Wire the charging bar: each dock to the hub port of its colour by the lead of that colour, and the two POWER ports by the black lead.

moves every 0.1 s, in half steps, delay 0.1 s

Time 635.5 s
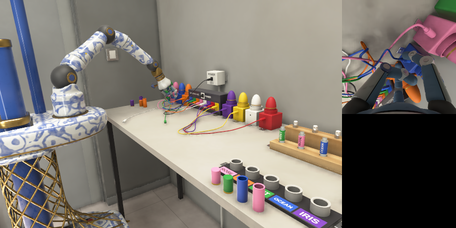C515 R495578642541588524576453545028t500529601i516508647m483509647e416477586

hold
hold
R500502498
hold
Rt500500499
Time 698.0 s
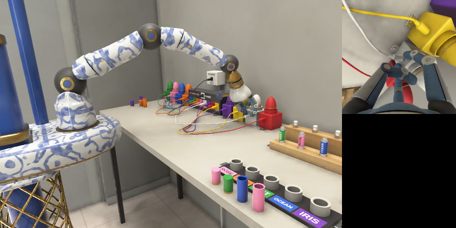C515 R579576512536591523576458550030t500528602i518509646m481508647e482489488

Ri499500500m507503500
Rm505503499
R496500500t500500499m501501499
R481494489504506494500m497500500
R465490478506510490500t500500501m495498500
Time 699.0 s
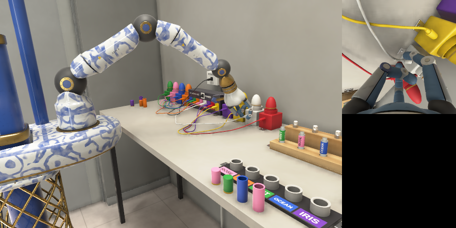C515 R573578509541588524576453545028t500528603i517509646m483509646e479481484

R500500500
hold
Rt500500501
Rt500500501i497499501m503499501
Ri497499500m503499500
Ri497499500m503498500
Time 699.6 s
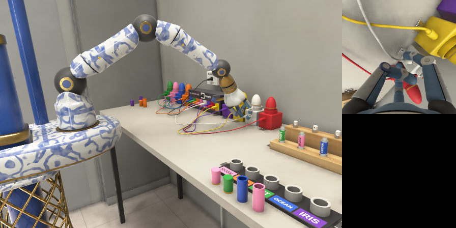C515 R573578509541588524576453545027t500528603i516509647m484509647e479481484

Rt500500499i497499500m503498500
Ri497499500
Ri497499500m503498500
Rt500500501i497499500
Rt500500501i497499500m503498500
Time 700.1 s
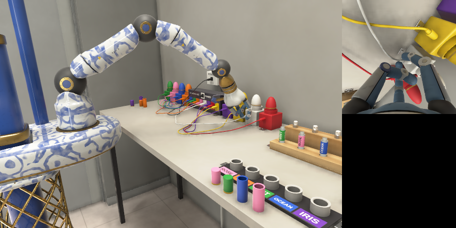C515 R573578509541588524576453545022t500528602i513507647m488507647e479481484

Ri497498500
Rm503499500
Rt500499499i497498499m504499499
Ri495498499m504499499
Ri494499498m505498498
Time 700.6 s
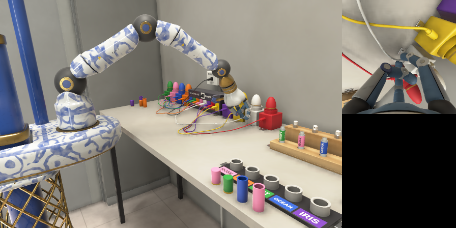C515 R573578509541588524576453545018t500528602i511505648m491505647e479481484

Rt500500498i493499497
Rt500500499i493500498m505498498
R502498502t500501501i492500495m506498497
R508496506i491500494m506499496
R512496509t500501501m507499496
R512496509i491502495m507502496
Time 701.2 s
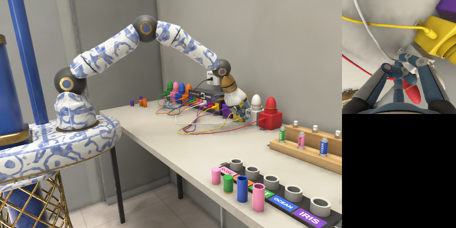C515 R574577510541588524576453545015t500528602i508502645m491502646e479482485

R512498507i491506498m508505498
R508498506i492510501m509510499
hold
hold
R508500506
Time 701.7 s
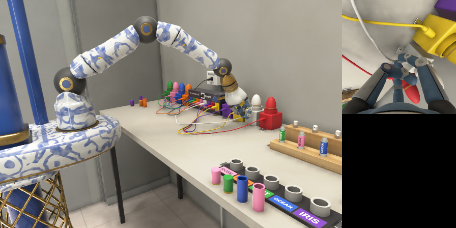C515 R575577510541588523576453545015t500529602i508501646m490502646e479483485

Ri486495489m516494488
Ri485495489m517494488
hold
Ri487501493m515500492
Rm515502493
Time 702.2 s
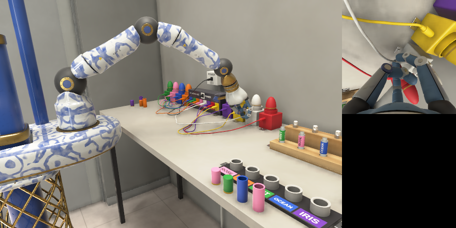C515 R576577511541588524576453545015t500529602i507497642m491497643e479483486

Ri487502494
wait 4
R510500506
R516500511
R521500515
R525500517
